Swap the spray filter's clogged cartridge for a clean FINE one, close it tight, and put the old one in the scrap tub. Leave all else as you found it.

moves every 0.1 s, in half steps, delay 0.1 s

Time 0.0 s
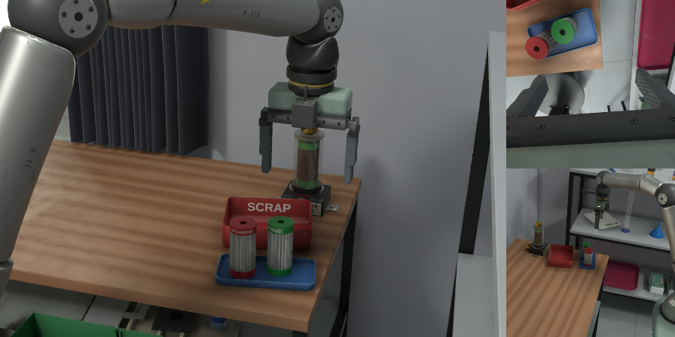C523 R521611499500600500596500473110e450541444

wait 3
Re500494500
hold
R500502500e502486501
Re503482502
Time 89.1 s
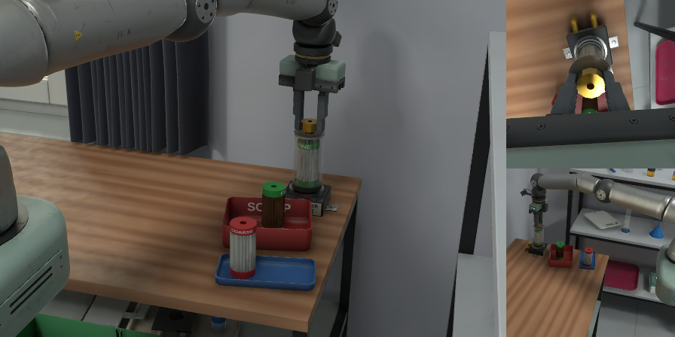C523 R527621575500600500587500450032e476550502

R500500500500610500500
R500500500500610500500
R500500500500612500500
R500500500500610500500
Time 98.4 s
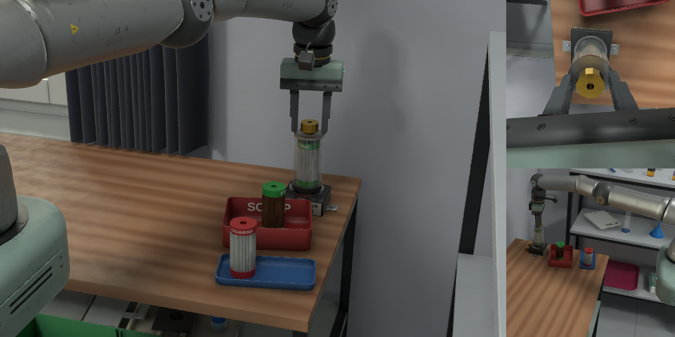C523 R527622575500600500401500511044e474552503

R500500500500398500500
R500500500500396500500
R500500500500396500500
R500500500500396500500
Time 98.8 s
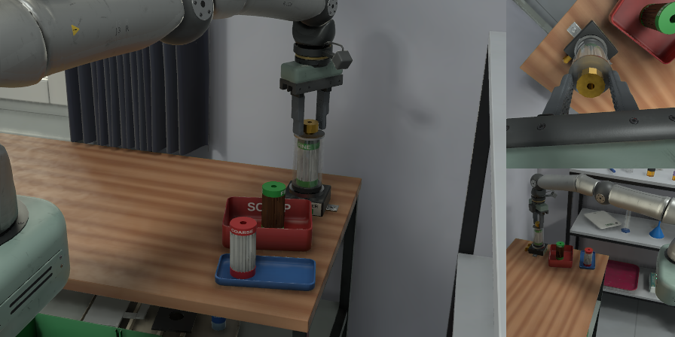C523 R527622575500600500426500433044e475551503

R500500500499396502500
R500500500499396502500
R501502498500396500500
R498498499500396500500
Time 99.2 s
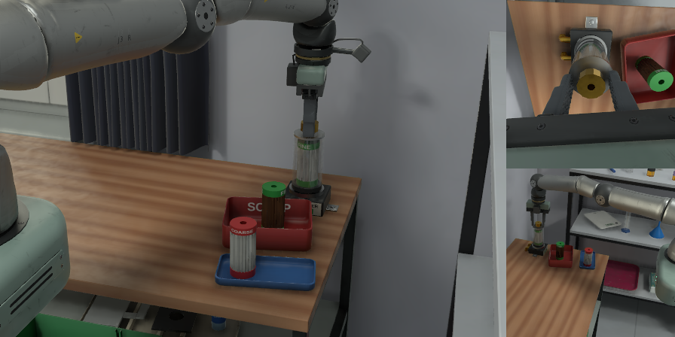C523 R527622575500600500486500401044e475554502

R498500499500396500500
R500502500500396500500
R501500498500396500500
R500500500500396500500
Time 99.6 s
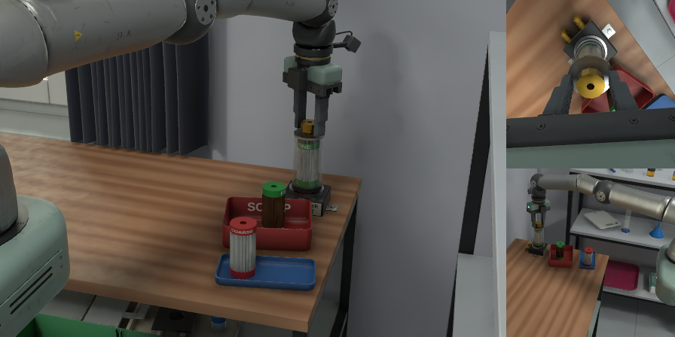C523 R527622575500600500568500427044e475551502

R500500500500396500500
R500498500500396500500
R500500500500396500500
R500500500500394500500
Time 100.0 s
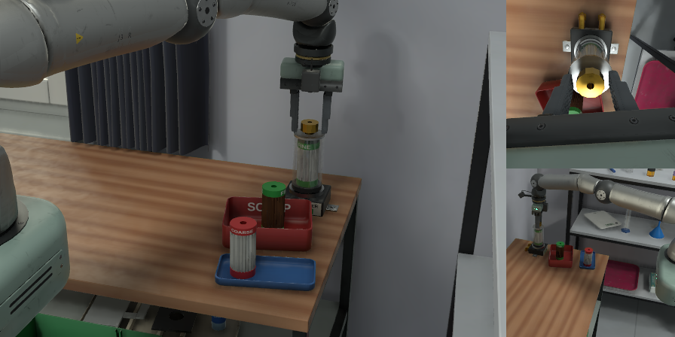C523 R527622575500600500600500497044e476550502

R500500500500396500500
R502500501500396500500
R500500500500396500500
R500502500500396500500
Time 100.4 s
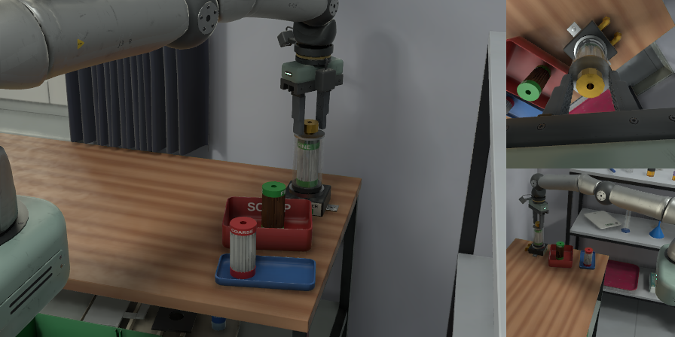C523 R527622575500600500572500569044e476552501

R500498500500396500500
R500502500500396500500
R500500500500396500500
R500500500500418500500
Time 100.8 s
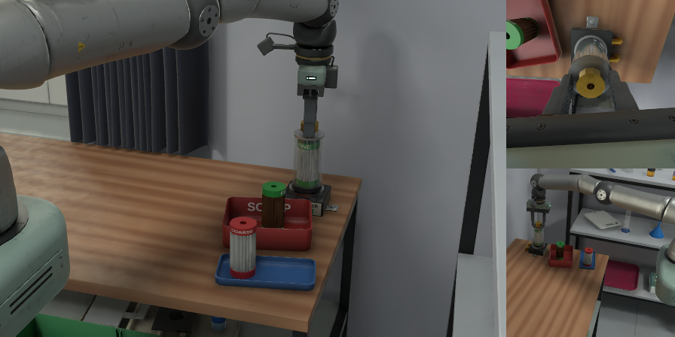C523 R527622575500600500512500599044e477552501

R499500502500460500500
hold
R500500500
hold
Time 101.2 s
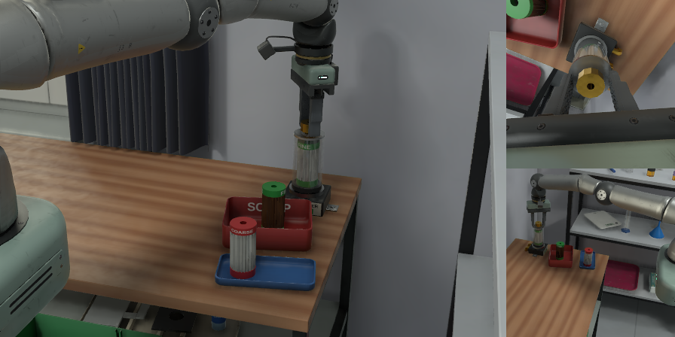C523 R527622575500600500474500597044e477553501

R500500500500500500460
R500500500500500500460
R500500500500500500490
R500500500500500500490
R500500500500526500490
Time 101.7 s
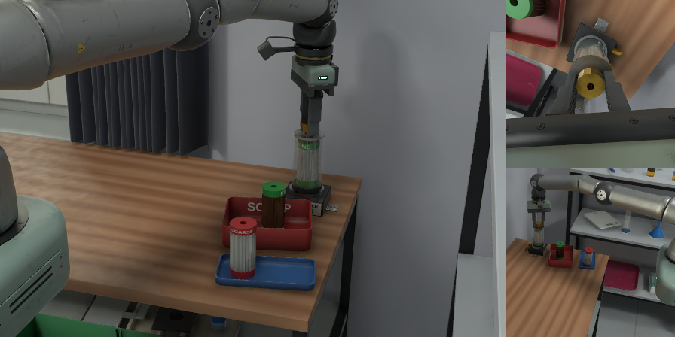C523 R527622575500600500474500597032e477553501

R500500500500570500500
R500500500500600500500
R500500500500610500500
R500500500500604500500
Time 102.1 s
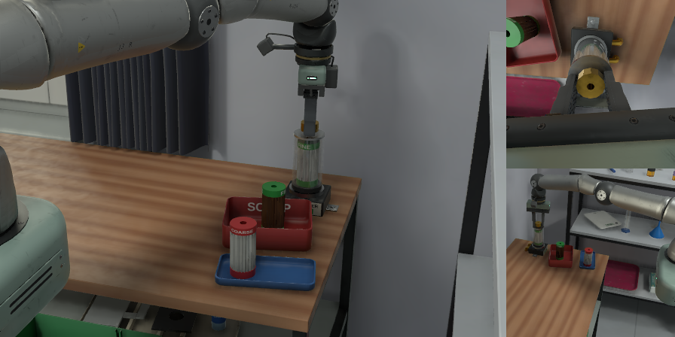C523 R527622575500600500519500598032e477552501

R500500500500592500500
R500500500500584500500
R500500500500580500500
R500500500500580500500
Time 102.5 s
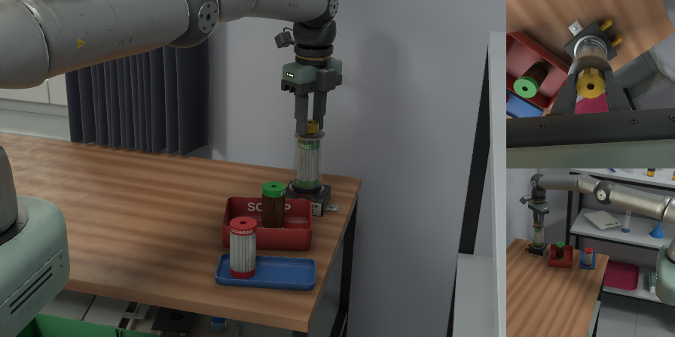C523 R527622575500600500579500561032e476552501

R500500500500580500500
R500500500500582500500
R500500500500582500500
R500500500500580500500
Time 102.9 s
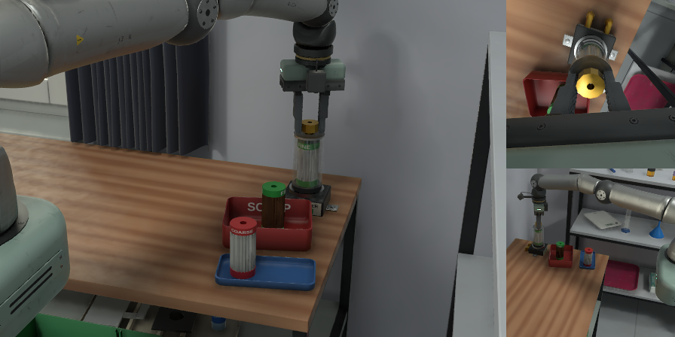C523 R527622575500600500600500504032e476551502

R500500500500580500500
R500500500500582500500
R500500500500582500500
R500500500500582500500
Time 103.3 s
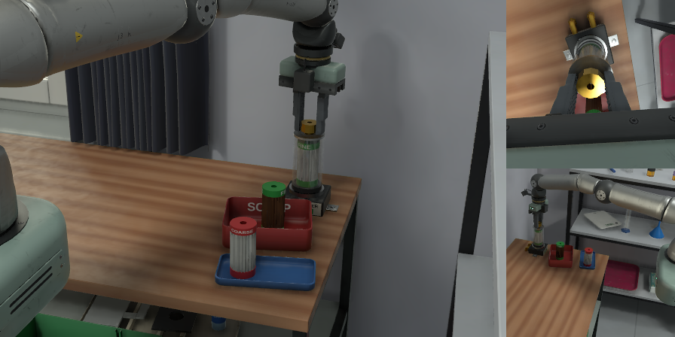C523 R527622575500600500584500446032e476550502

R500500500500584500500
R500500500500572500500
R500500500500550500490
R500500500500494500490
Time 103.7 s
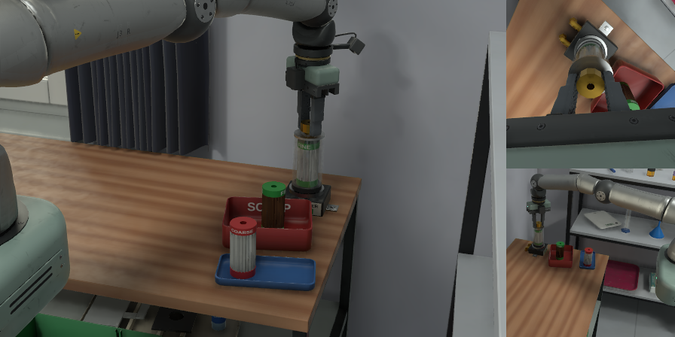C523 R527622575500600500543500410032e475550502

R500500500500480500490
hold
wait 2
R500500500500512500500
R500500500500522500500
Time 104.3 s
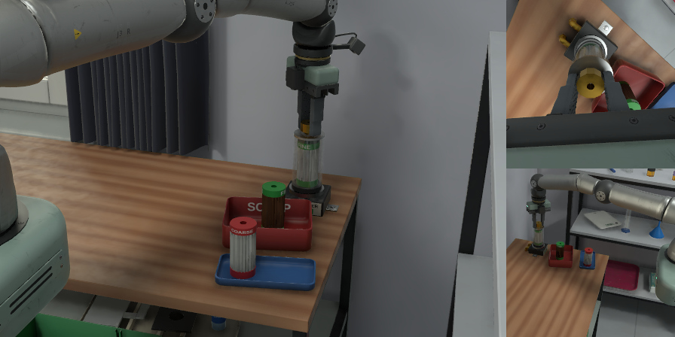C523 R527622575500600500545500411031e475550502

R500500500500532500500
R500500500500494500500
hold
hold
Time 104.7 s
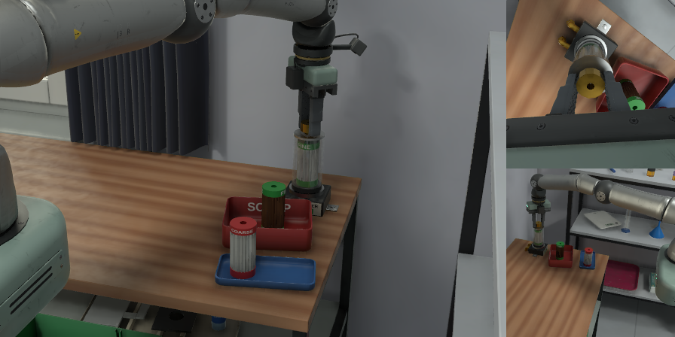C523 R527622575500600500541500409032e475550502

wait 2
R500500500500508500500
R500500500500516500500
R500500500500518500500
hold
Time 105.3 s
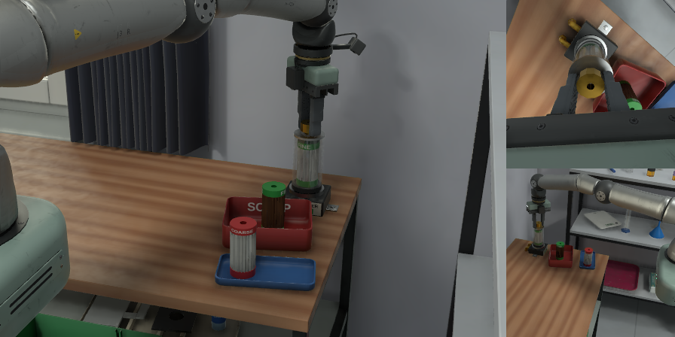C523 R527622575500600500543500409031e475550502

hold
R500500500500512500529
hold
hold
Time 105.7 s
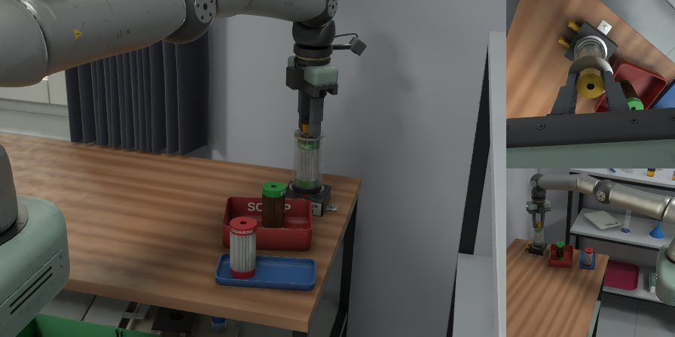C523 R527622575500600500541500409031e475550502

hold
hold
hold
R500482500
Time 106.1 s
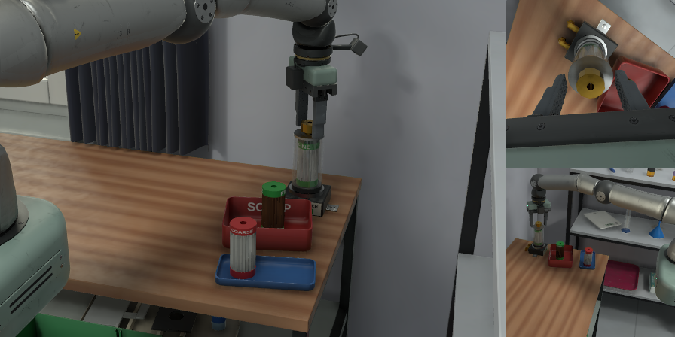C523 R527622575500600500537500407060e475550502

R500464500
R498440496
R494428491
R486430479
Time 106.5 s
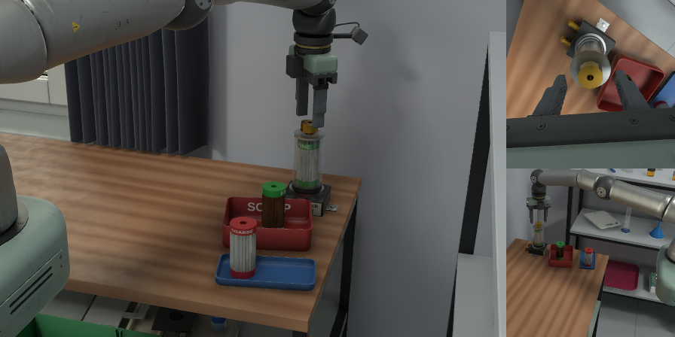C523 R527615575500600500536500407060e475543502

R475446463
R472460461
R477472467
R484486478
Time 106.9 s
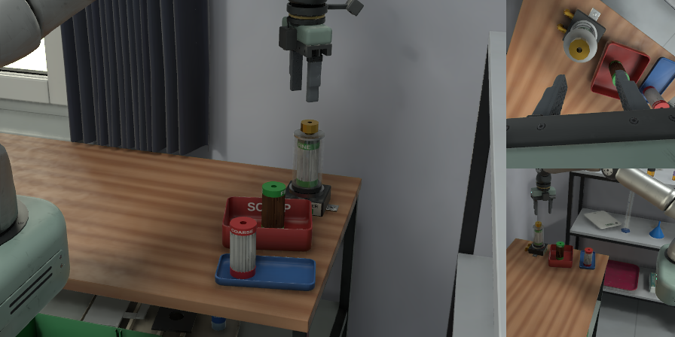C523 R523603570500600500536500407060e470520498

R491490486
R494494491
hold
hold
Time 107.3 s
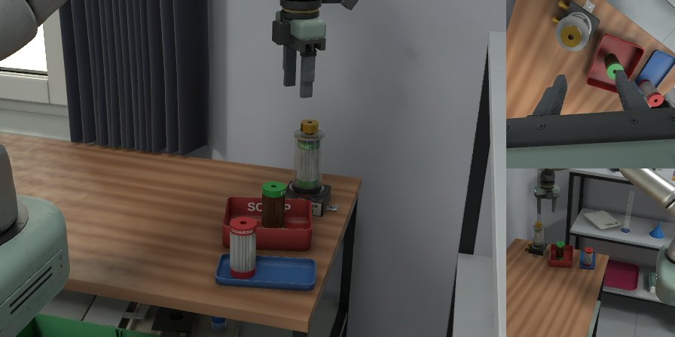C523 R520599565500600500536500407060e468512496

hold
hold
hold
hold
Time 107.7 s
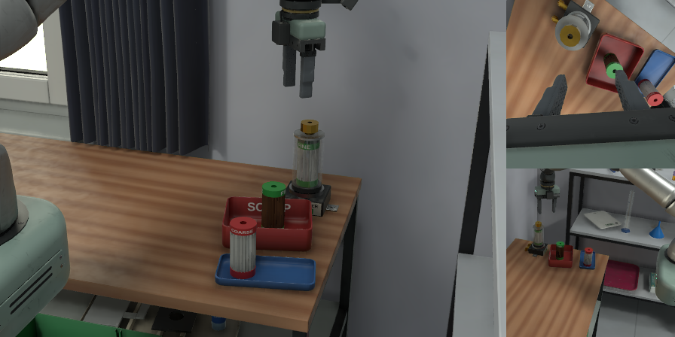C523 R520599565500600500536500407060e468512496

hold
hold
hold
hold
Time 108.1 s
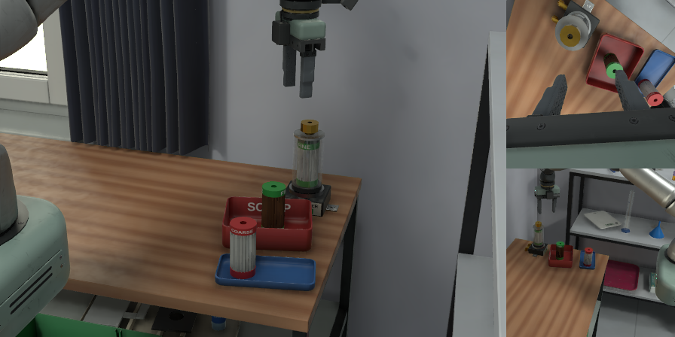C523 R520599565500600500536500407060e468512496

done
